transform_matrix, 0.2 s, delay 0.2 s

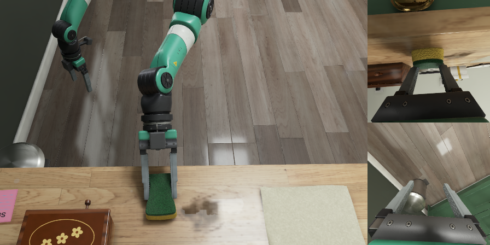R 366 -156 668, 0 0 -100, 0 100 0, 80. L 597 487 936, 58 55 -60, -69 72 0, 47. Camera 814 732 1612, -47 -39 -79, -64 76 1
right matrix: -1.000 0.000 0.001 0.366 0.000 1.000 -0.001 -0.156 -0.001 -0.001 -1.000 0.668; gripper: 0.080
left matrix: -0.433 -0.690 0.579 0.597 -0.413 0.723 0.553 0.487 -0.801 0.000 -0.599 0.936; gripper: 0.047

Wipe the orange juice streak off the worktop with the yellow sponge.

right matrix: -1.000 0.000 0.000 0.366 0.000 1.000 0.000 -0.156 0.000 0.000 -1.000 0.668
left matrix: -0.435 -0.689 0.580 0.597 -0.415 0.725 0.550 0.486 -0.799 -0.001 -0.601 0.933; gripper: 0.046
